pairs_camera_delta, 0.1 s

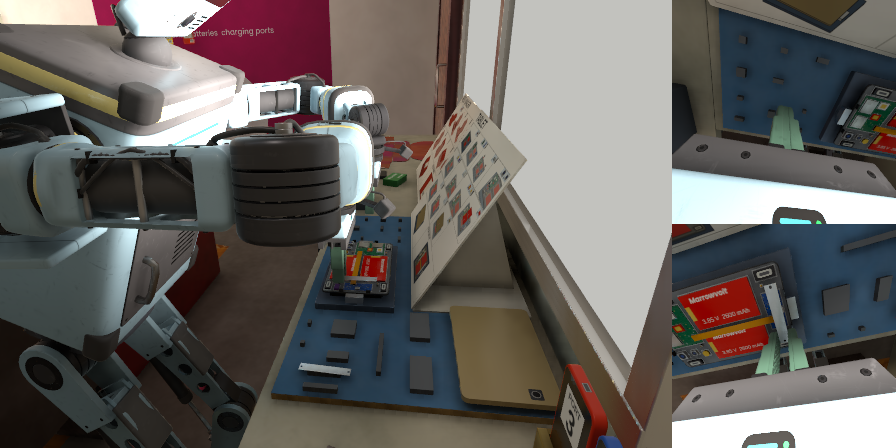R 6 86 770, 4 92 39, -17 39 -90, 13. L 80 -37 1031, 4 91 41, -16 41 -90, 0. Base. Camera 460, -4 -91 -40

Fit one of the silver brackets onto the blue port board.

R: position x=+4 y=+3 z=+13 rotation rx=+0.4 ry=-0.7 rz=-0.1 grip=-3 | L: position x=+0 y=+0 z=+0 | base forward=+0 left=+0 turn_left=+0.0
